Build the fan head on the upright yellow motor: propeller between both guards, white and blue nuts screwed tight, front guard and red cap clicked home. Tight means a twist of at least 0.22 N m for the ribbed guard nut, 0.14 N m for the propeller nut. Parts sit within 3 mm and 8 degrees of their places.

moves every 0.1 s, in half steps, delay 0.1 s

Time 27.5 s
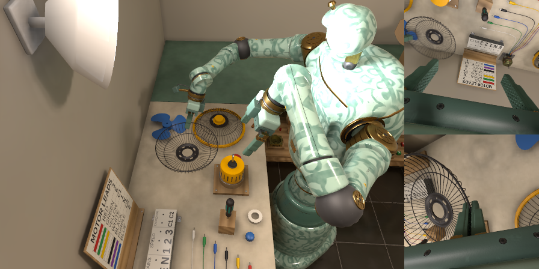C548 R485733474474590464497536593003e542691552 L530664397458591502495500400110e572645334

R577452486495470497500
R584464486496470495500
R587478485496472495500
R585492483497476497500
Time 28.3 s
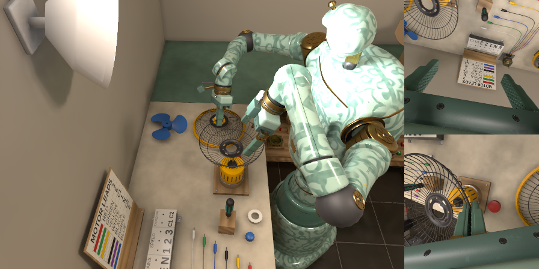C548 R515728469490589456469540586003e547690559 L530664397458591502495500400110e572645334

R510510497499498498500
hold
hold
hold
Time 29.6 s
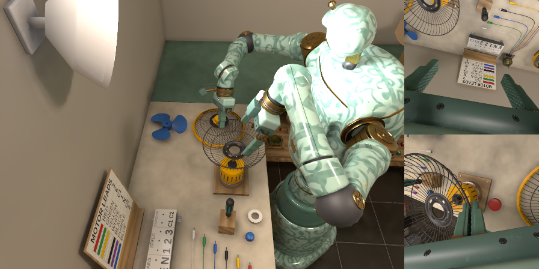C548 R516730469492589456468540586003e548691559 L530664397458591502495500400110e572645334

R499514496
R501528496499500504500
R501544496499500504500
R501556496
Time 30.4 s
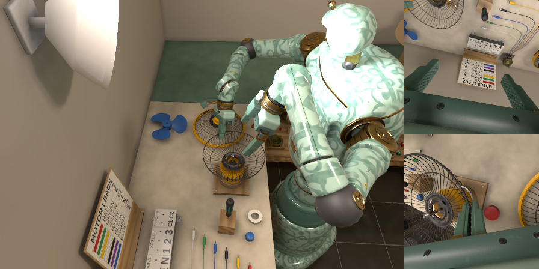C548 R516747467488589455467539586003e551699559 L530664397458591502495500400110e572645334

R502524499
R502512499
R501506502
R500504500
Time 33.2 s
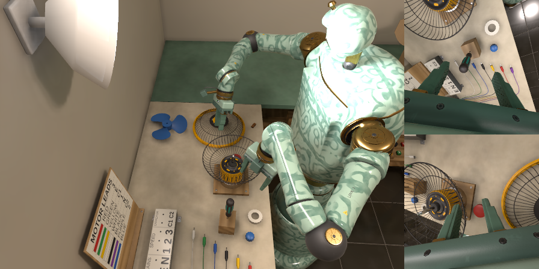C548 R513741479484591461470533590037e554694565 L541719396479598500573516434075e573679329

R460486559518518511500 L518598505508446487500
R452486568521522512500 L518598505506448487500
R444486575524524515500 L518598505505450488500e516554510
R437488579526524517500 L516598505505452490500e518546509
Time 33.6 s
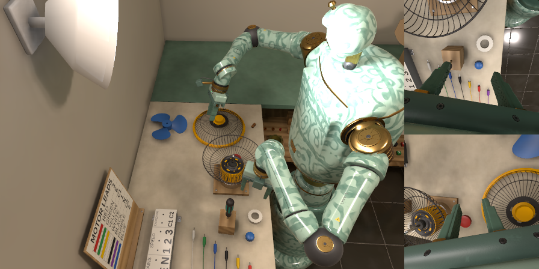C548 R502737495470593481484515598037e555688568 L545744397491600500596509474072e577696331

R440494574522522516500 L516596505503456491500e513538508
R447500565517520514500 L516596505501462491500e514540510
R463502548512514511500 L514586504502468493500e514538512
R477504528506508506500 L512574505500474494500e509528510
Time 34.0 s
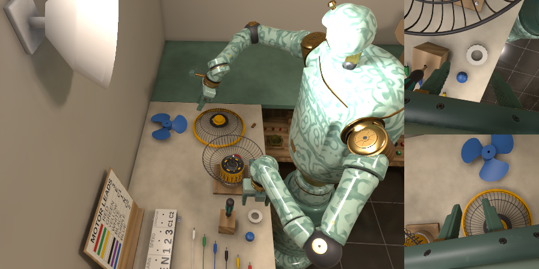C548 R491737509459591498497501600037e555685569 L548765398498600500600502503072e580705334

R491502511503502503500 L509552501501484496500e502516508
L504530501499490498500
L503512501500496500500
hold
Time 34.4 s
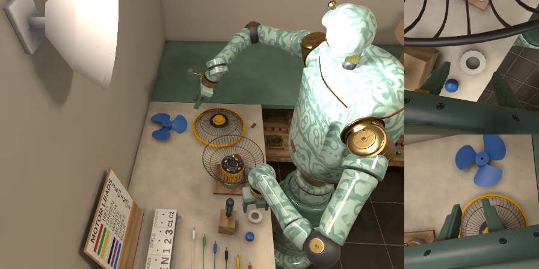C548 R489737510458591499498500600037e555686569 L549773399501600500599499512072e580708335

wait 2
L500500500
hold
L502504499
L503514497
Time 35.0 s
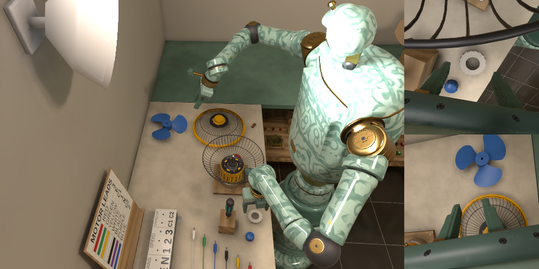C548 R490737510458591499498500600037e555686569 L549773399500600500599500512072e581708335

L505528496
L505544496
L503548497
L502542499
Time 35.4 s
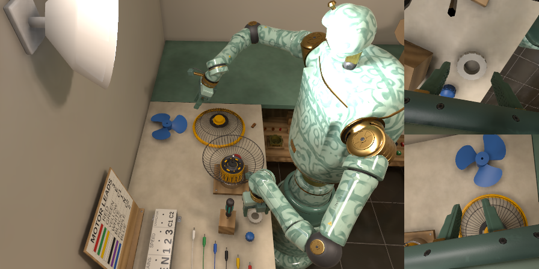C548 R490737510458591499498500600037e555686569 L550782398501600500599499512072e583712336

L502530499
L502518499
L500508500
hold
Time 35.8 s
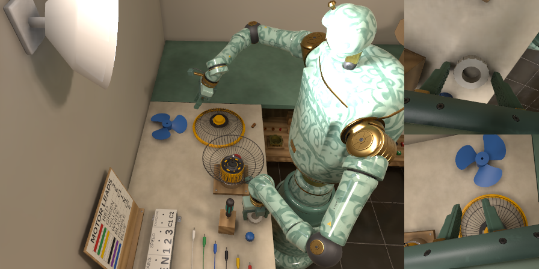C548 R490737510458591499498500600037e555686569 L550786398500600500599500512072e584713337

hold
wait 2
L502500499500500500460
L502500499500500500460
L500500500500500500460
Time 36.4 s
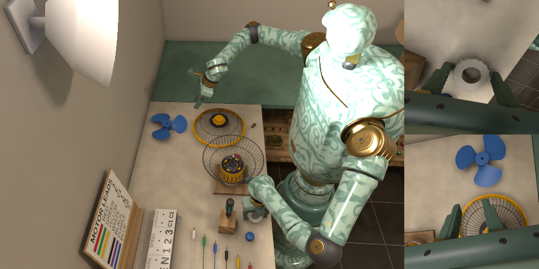C548 R490737510458591499498500600037e555686569 L550787398500600500599500512054e584714337

L500500500500500500490
L500500500500500500490
L500500500500500500490
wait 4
L505490494
L511480488
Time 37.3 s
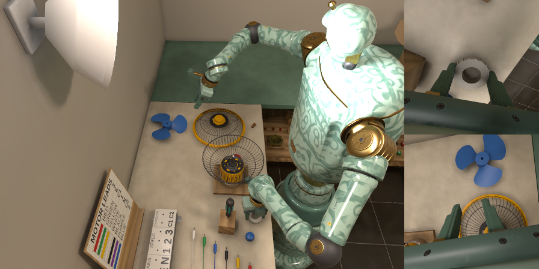C548 R490737510458591499498500600037e555686569 L550787398501600500599500512054e584714337

L516462478500498500500
L522444470
L527428466500496500500
L530416467
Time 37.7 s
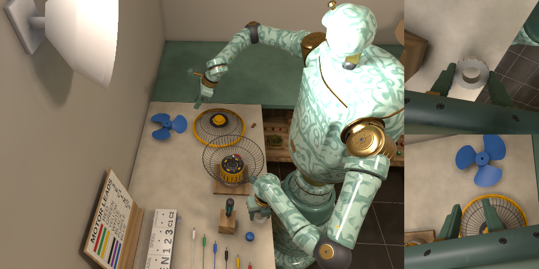C548 R490737510458591499498500600037e555686569 L554777393500600500599500513054e587709332

L524408478499496498500
L517406488499494498500
R500500500 L506406506500494500500
L497410522500494500500
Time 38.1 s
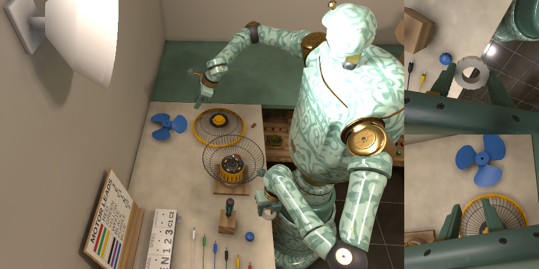C548 R490737510458591499498500600037e555686569 L559754389499600500599501517054e590696324

L485418538499494498500e440478521
L475426554499494498500
L465436568500494500500
L460450573500494500500
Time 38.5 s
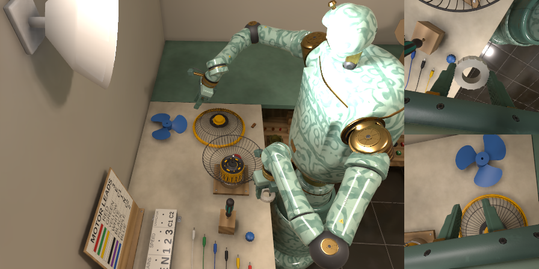C548 R490737510458591499498500600037e555686569 L555740398500600500598500521054e579693329

L456460579500494500500
L455470582500494500500
L451480585501494502500
L450490585501496502500
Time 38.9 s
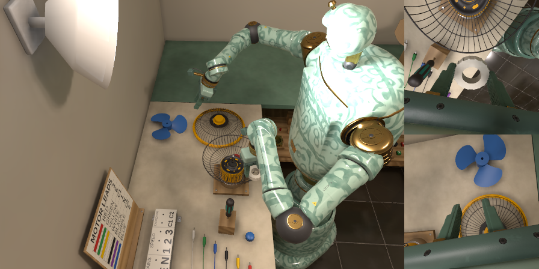C548 R489737510458591499498500600037e555686569 L545732415501600499597499525054e560692345

L451500583501496502500
L452510580501496502500e461496575
L459520570503496501500e471496566
L466526557
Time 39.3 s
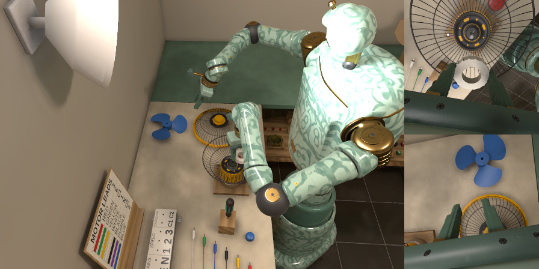C548 R489737510458591499498500600037e555686569 L534733433501600499596499529054e549691363

L478526536
L487520519501500502500
L495510506
hold
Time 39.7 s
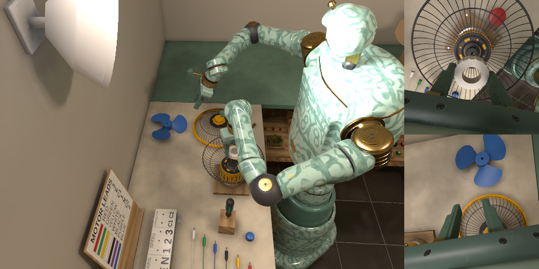C548 R489737510458591499498500600037e555686569 L530737440501600500596500529054e546692372

hold
L499504503
L498512507
L499526509502500499500
L498536507
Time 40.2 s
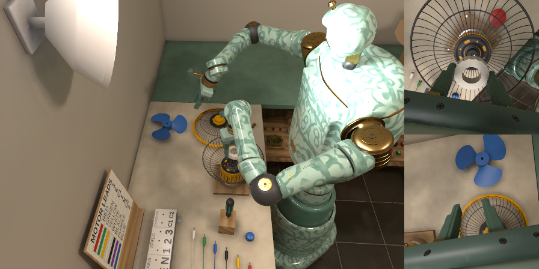C548 R489737510458591499498500600037e555686569 L529739441501600500596499529054e546694373

L497544505
L499550503
L503546501
L502536499
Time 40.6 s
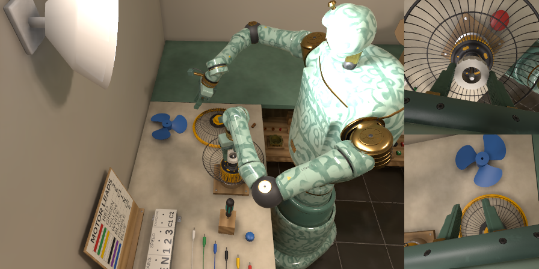C548 R489737510458591499498500600037e555686569 L529748442501600501596499530054e548699373

L500526500
L500518500
L502510499
L502506499
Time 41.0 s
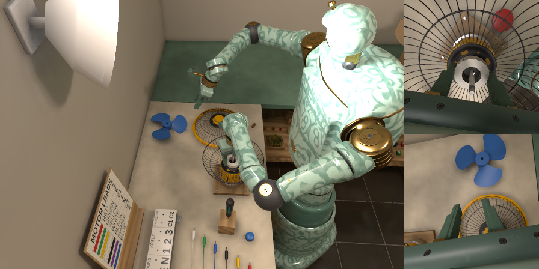C548 R489737510458591499498500600037e555686569 L529755442501600501596499530054e550703374

hold
L500504500
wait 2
L499504498500544500500e490474495
L499506498499588498500
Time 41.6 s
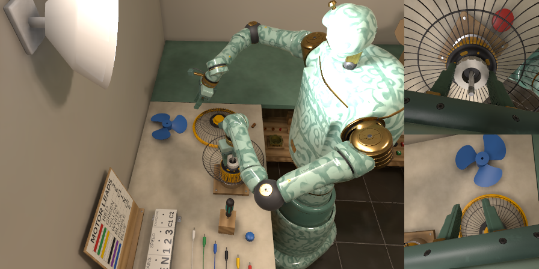C548 R490737510458591499498500600037e555686569 L529755443501600501597499526053e549701373

L499506498499606498500
L499506496499606498500
L499504496499606498500
L497504497499608498500
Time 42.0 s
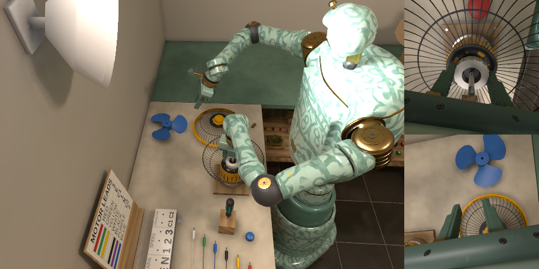C548 R490737510458591499498500600037e555686569 L529755443501600501591500459053e547695373

L497504497497608499500
L497504497497608499500
L495504497497608499500
L494504495497606499500
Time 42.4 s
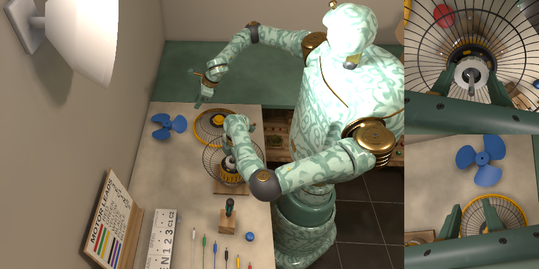C548 R490737510458591499498500600037e555686569 L529755443500600501534501406053e544687373

L494502495497606499500
L495502497496606499500
L495502497496608501500
L495502497498608501500e496482508
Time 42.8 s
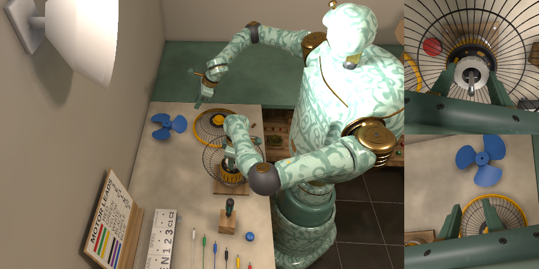C548 R490737510458591499498500600037e555686569 L530755443501600502448502415053e543679374

L495502497498608501500
L495502497498606501500
L495502497498606501500
L495502497498608501500
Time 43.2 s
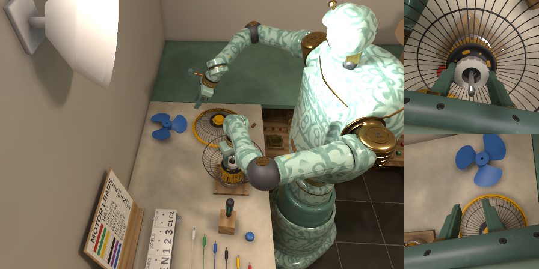C548 R490737510458591499498500600037e555686569 L529755443501600502405502468053e542676375

L495502497498608501500
L495502497498608501500
L495502497498606501500
L497502497498606501500
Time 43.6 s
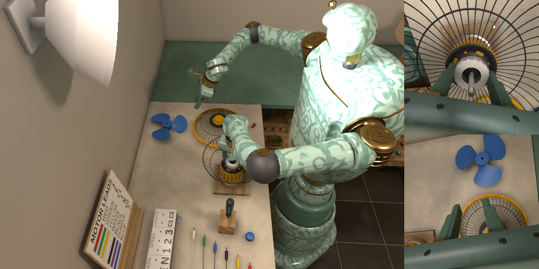C548 R490737510458591499498500600037e555686569 L529755443501600502411500547053e541671377

L497502497498608501500
L496502495498608501500
L496500495498606501500
L496500495498608501500
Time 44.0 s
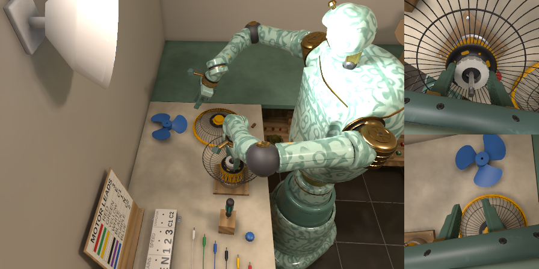C548 R490737510458591499498500600037e555686569 L529756443501600502472499596053e541666380

L496498495498608501500
L496498493498606501500
L496496493498606501500
L496494493497600499500e501486508
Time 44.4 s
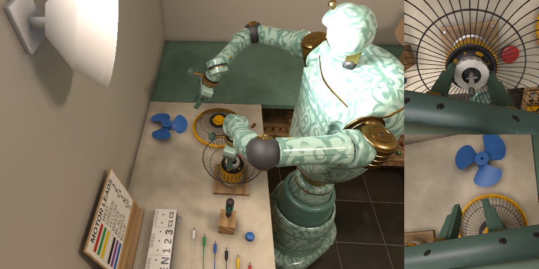C548 R490737510458591499498500600037e555686569 L529756443501600502549498587053e541662382

L496494493498562501500e501492502
L495494491498522501500e500498500
hold
hold
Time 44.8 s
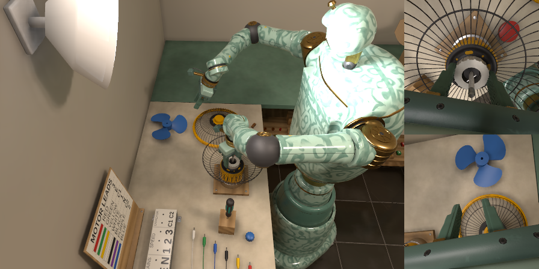C548 R490737510458591499498500600037e555686569 L530756443501600502584498555053e541662383

L495494491498500501513
hold
hold
hold
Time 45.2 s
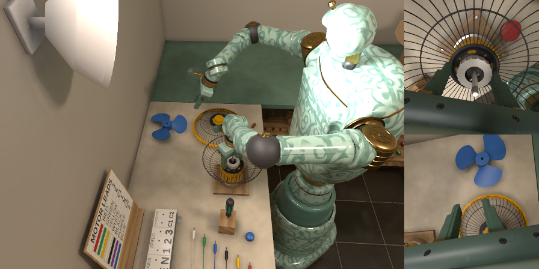C548 R489737510458591499498500600037e555686569 L529755442501600501584498555067e541661382

L503500501498492501500
L503500501500454500500
L500500500501414502500
L500500500501396502500
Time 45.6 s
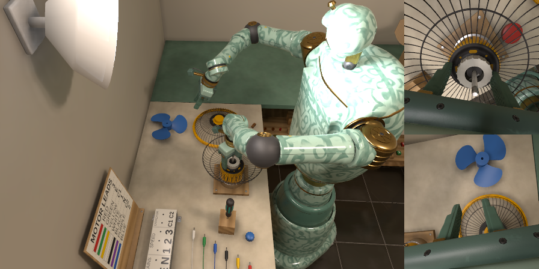C548 R489737510458591499498500600037e555686569 L529755442501600501575499566066e541661382

L503500501501394502500
L503500501501392502500
L502498499501392502500
L502500499501390502500
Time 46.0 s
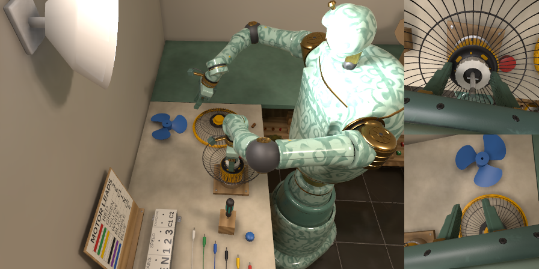C548 R490737510458591499498500600037e555686569 L529755443501600501495499600066e541665380

L503500501501392502500
L501500502501392502500
L501500502503392501500
L502500499501392502500
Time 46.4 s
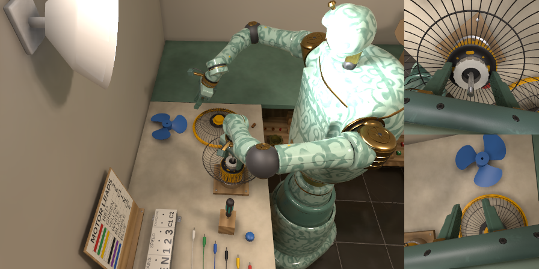C548 R489737510458591499498500600037e555686569 L529755443501600501430500572066e541669379

L502500499500392500500
L501498502501392502500
L503500501501392502500
L503500501501392502500
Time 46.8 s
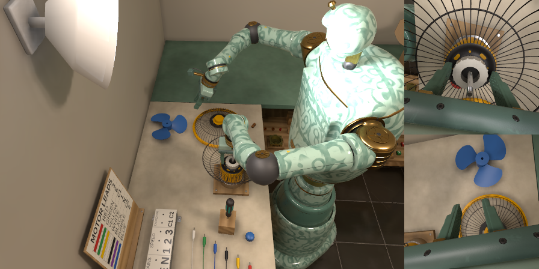C548 R489737510458591499498500600037e555686569 L529755443501600501401501488066e542675376

L502500499501392502500
L502500499501392502500
L501500502501392502500
L501500502500392500500
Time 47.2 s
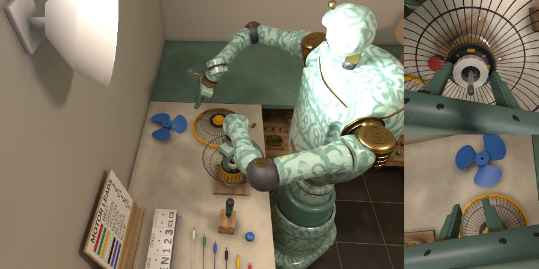C548 R489737510458591499498500600037e555686569 L529755443501600501441501419066e543681374

L503500501500392500500
L503500501501392502500
L503500501499392503500
L503500501500392500500
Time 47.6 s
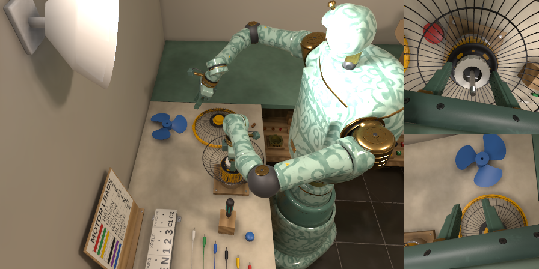C548 R489737510458591499498500600037e555686569 L529756443501600501518501402066e544687374

L503498501500392500500
L502498499500392500500
L501500502501392502500
L501500502499392503500
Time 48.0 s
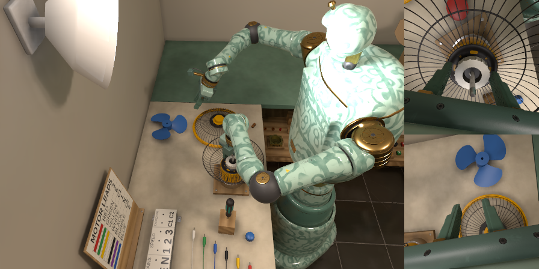C548 R489737510458591499498500600037e555686569 L529755443501600501578499438066e546692373

L503500501498392501500e509524501
L503500501500392500500
L501500502501392502500
L501500502501392502500
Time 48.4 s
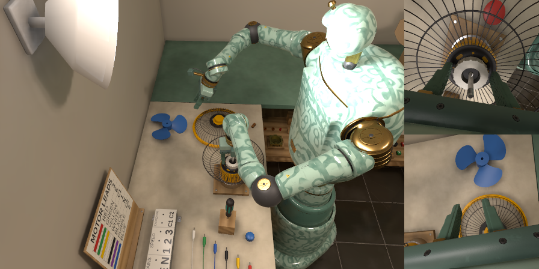C548 R489737510458591499498500600037e555686569 L529756443501600501597499525066e549700374

L503498501500400500500e519546508
L503498501500438500500
L502500499500478500500
hold
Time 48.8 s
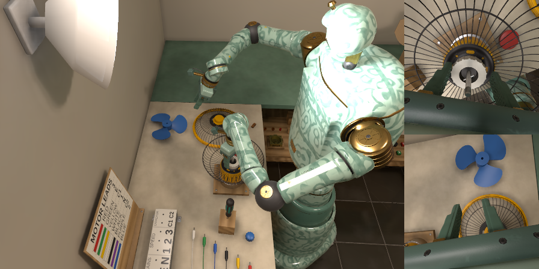C548 R490737510458591499498500600037e555686569 L529755443502600501568498574066e551707375

L500500500500500500484
hold
hold
L508500504500502500500
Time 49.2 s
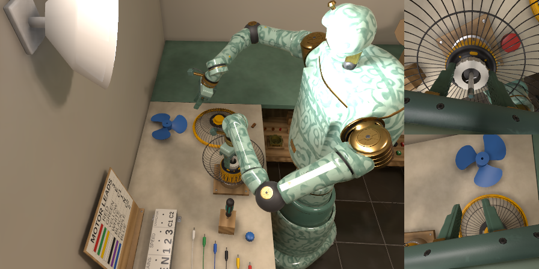C548 R489737510458591499498500600037e555686569 L528756443501600501566499575055e551707375

L508500504500510500500
L508500504499548498495
L508500504499588498500
L507500502499606498500
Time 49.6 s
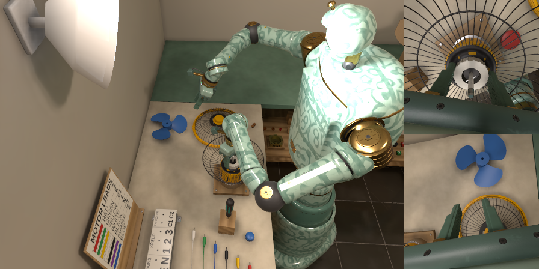C548 R489737510458591499498500600037e555686569 L529756443501600501582499557055e550704374

L504500501499610498500e482454495
L504500501499610498500
L502500499499610498500
L502500499499608498500
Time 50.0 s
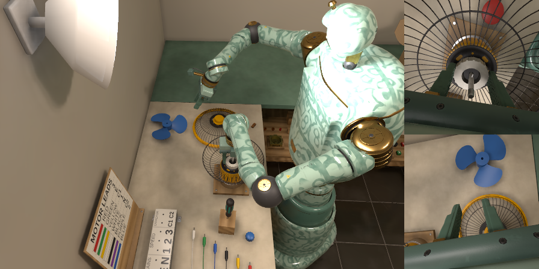C548 R490737510458591499498500600037e555686569 L529756443501600501598500479055e547695373

L500500500499608498500
L499500498497608499500
L497500499497608499500
L496500499497608499500
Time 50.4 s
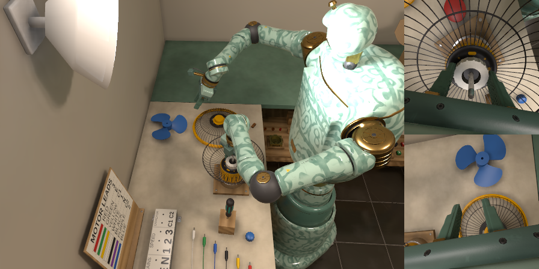C548 R490737510458591499498500600037e555686569 L530756443501600501560501420055e545690373

L496500501497608499500
L494500502498608501500
L494500502500608500500
L495500504500610500500
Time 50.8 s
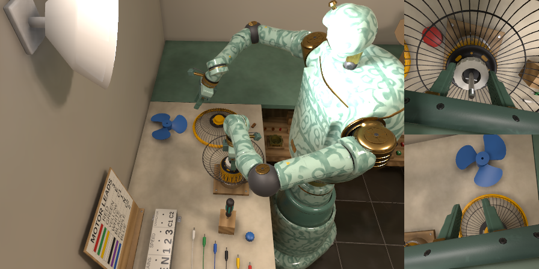C548 R490737510458591499498500600037e555686569 L530756443502600501473501404055e543681375

L495500504501610502500e496482508
L495500506501608502500
L495500506502608499500
L495500506502608499500
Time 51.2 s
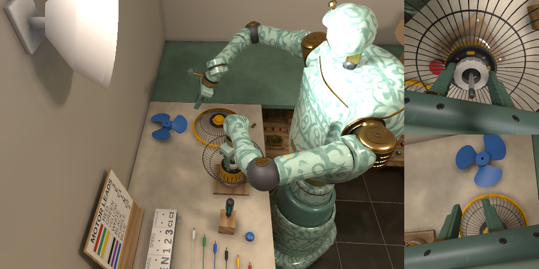C548 R490737510458591499498500600037e555685569 L530756442501600500417501445055e542677376

L498500507502610499500
L498500507502610499500
L500500506501610497500
L500500506499608498500
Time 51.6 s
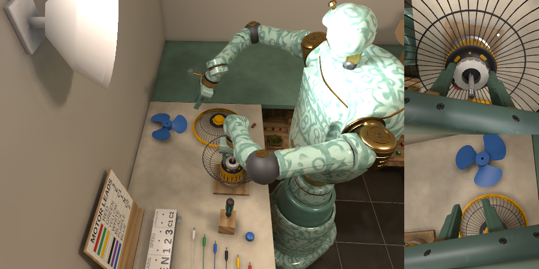C548 R490737510458591499498500600037e555686569 L529756442500600501406500533055e541670378

L502500506499608498500
L502500506499608496500
L503500503499608496500
L503500503499610496500
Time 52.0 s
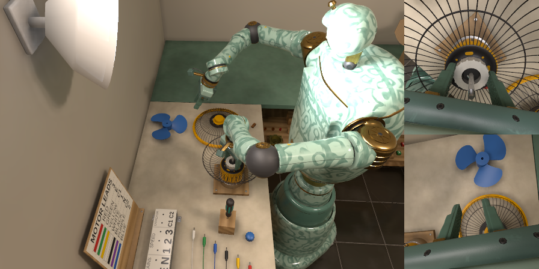C548 R489737510458591499498500600037e555686569 L529756443500600501450499587055e541667380

L503500501497610499500
L503500501497608499500
L504500499497608499500e499490511
L504500499497608499500
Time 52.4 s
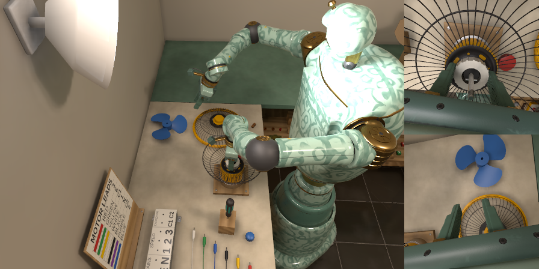C548 R489737510458591499498500600037e555685569 L529756443501600502530498595055e541663382

L503500497497600499500
L501498496497564499500
L501498496
hold
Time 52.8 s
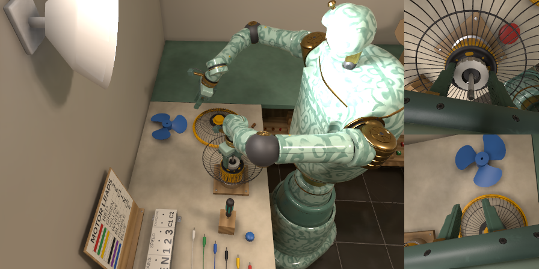C548 R490737510458591499498500600037e555686569 L529756444502600501584498554055e541661384

hold
L501498496498500501511
hold
hold
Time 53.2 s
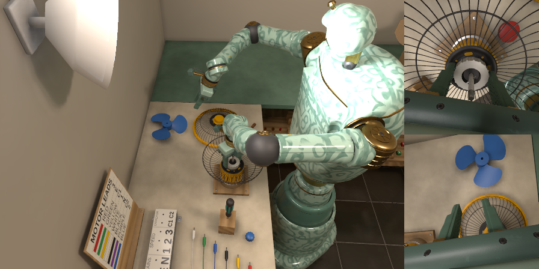C548 R489737510458591499498500600037e555686569 L529756444501600501584498554066e541661384

hold
L500500500500474500500
L500500500501430502500
L502500499501402502500
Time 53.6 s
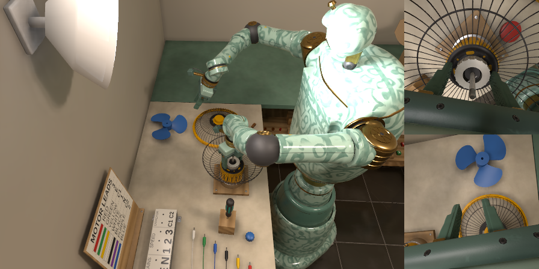C548 R489737510458591499498500600037e555686569 L529756443501600501575498566066e541662383

L503498501500394500500
L501498502501392502500
L500500500501392502500
L502500499501392502500
